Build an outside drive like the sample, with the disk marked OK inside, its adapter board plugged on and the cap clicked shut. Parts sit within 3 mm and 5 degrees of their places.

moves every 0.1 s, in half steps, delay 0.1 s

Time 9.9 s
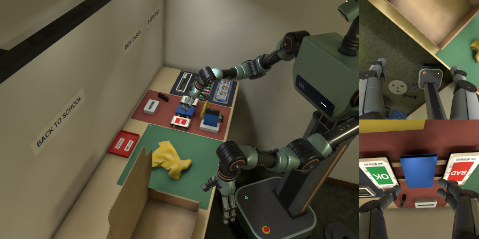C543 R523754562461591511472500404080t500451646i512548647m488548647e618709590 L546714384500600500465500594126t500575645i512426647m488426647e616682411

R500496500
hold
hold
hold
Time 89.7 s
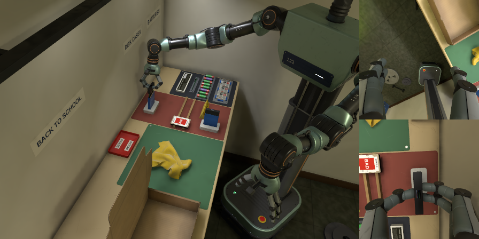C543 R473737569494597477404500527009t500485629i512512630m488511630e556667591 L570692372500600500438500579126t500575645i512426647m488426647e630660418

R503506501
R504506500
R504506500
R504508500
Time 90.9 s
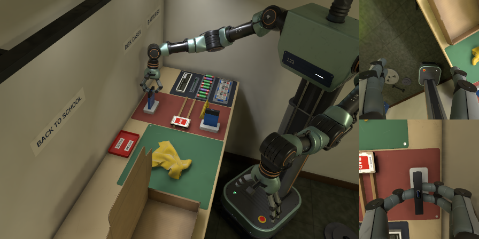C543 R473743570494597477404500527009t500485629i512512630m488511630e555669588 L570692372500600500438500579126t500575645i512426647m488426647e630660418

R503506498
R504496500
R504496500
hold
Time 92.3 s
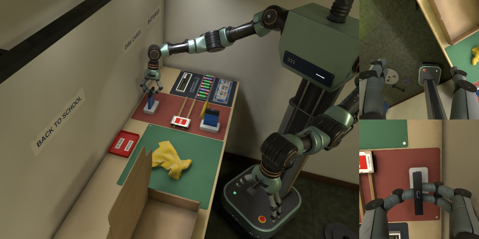C543 R473744569493597477404499527009t500485628i512511630m488511630e555669587 L571692372500600500438500579126t500575645i512426647m488426647e630660418

R509526500
R510530501
R510532501
R513536502
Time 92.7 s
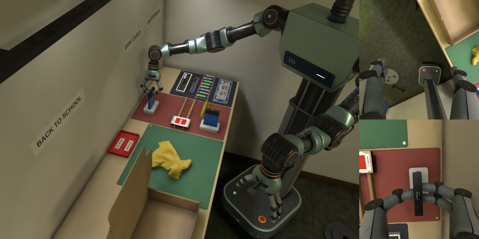C543 R473745569492597477404499527010t500485628i512512629m488511629e555670586 L571692372500600500438500579126t500575645i512426647m488426647e630660418

R513538502
R513538502
R513534502
R513534502
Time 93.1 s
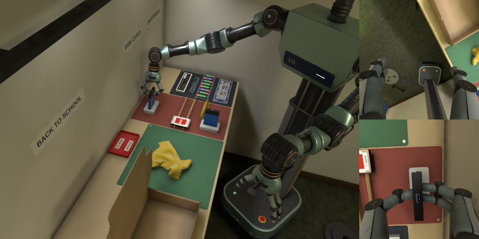C543 R474747569492597477404499527010t500485627i512512629m488512629e555670586 L571692372500600500438500579126t500575645i512426647m488426647e630660418

R513538502
R515542503
R497504502500500500500
hold
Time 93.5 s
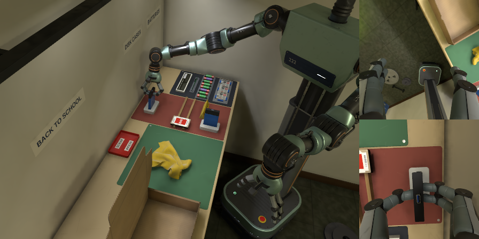C543 R474747569492597478404498527010t500486627i512512630m488512630e555670586 L571692371500600500438500579126t500575645i512426647m488426647e630660418

hold
R505506502
hold
hold
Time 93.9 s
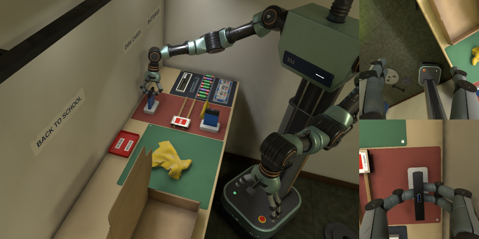C543 R473747569492597478404498527009t500486627i512512630m488512630e555670586 L571692372500600500438500579126t500575645i512426647m488426647e630660418

R501494502
R501484502
R500484500
Rt500512493
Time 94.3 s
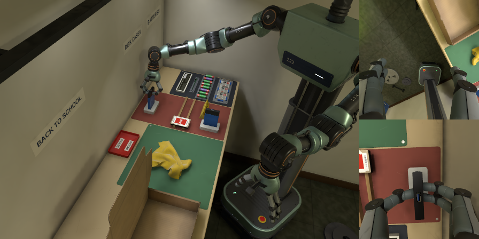C543 R473746570492597477404499527009t500485628i512512631m488512631e555670587 L570692372500600500438500579126t500575645i512426647m488426647e630660418

hold
R504494500
R503496501500500500500
hold
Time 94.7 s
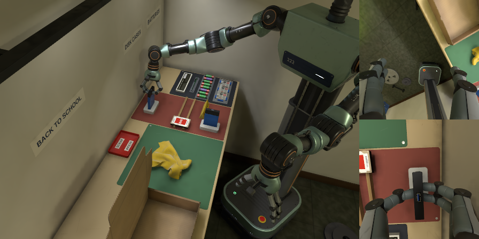C543 R473745570492597477404498527009t500486628i512512631m488512631e555670587 L571692372500600500438500579126t500575645i512426647m488426647e630660418

hold
hold
hold
R504500500
R504504500t500509495i500492496m500492496
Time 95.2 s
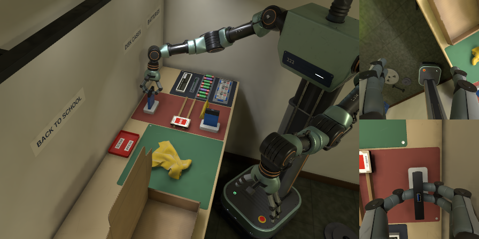C543 R473746570492597477404499527009t500486628i512512631m488512631e555670587 L570692372500600500438500579126t500575645i512426647m488426647e630660418

R503504498t500503499i500497499m500497499
Rt500499500i500501500m500501500
Rt500498500i500502500m500502500
Rt500497500i500503500m500503500
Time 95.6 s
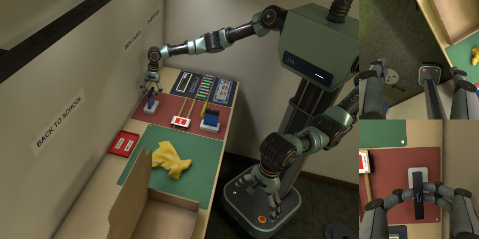C543 R473747569492597477404499527012t500484629i512513631m488513631e555670586 L570692372500600500438500579126t500575645i512426647m488426647e630660418

Rt500496500i500504499m500504499
Rt500491501i500508499m500509499
Rt500494501m500507500
Rt500497501m500505500
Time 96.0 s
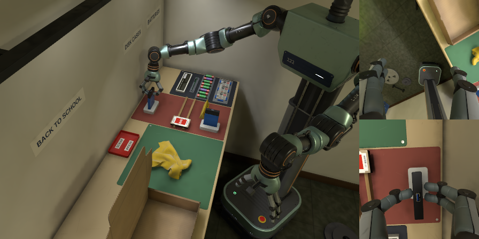C543 R473747569492597477404499527026t500477629i512520630m488520631e555670586 L570692372500600500438500579126t500575645i512426647m488426647e630660418

hold
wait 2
R503496501
R503490501
R503480501
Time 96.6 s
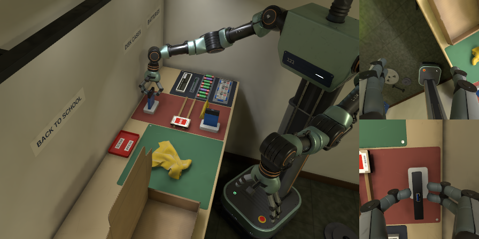C543 R473747570492597477404499527028t500477630i512522630m488522631e555670587 L570692372500600500438500579126t500575645i512426647m488426647e630660418

R503462498502498503500
R506448494504496507500t500496500i500504500m500504500
R519440480504496507500t500494500i500506500m500506500
R533438465
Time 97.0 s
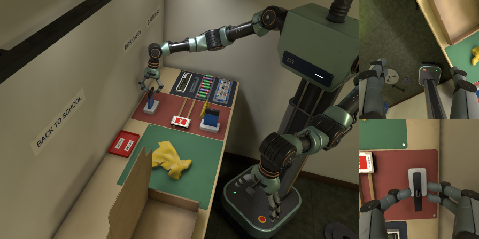C543 R473738569489597479403495525031t500475630i512524631m488523631e558668595 L570692372500600500438500579126t500575645i512426647m488426647e630660418

R546454456499502498500
R553468452496504493500
R545482461
R528490477495502496500
